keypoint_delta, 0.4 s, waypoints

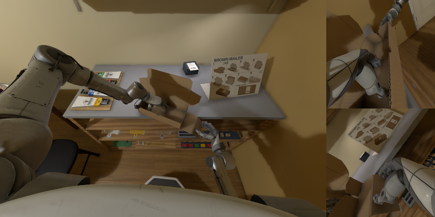R 247 671 355, -73 15 66, 68 16 72, 64, tips 12 11 134, 25 91 135, 6 91 135, -11 92 131. L -42 650 478, 0 99 12, -100 0 -1, 79, tips 11 -3 134, 25 -98 136, 6 -99 136, -12 -99 131. Base. Head 5 53. Camera 1492, 0 80 60, 100 0 0

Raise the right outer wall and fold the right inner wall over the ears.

R504490498503501503497499497t500500500i500499500m500500500r500502500 L500510500495500500505500500t500500500i500499500m500500500r500500500 B500500500 E501500
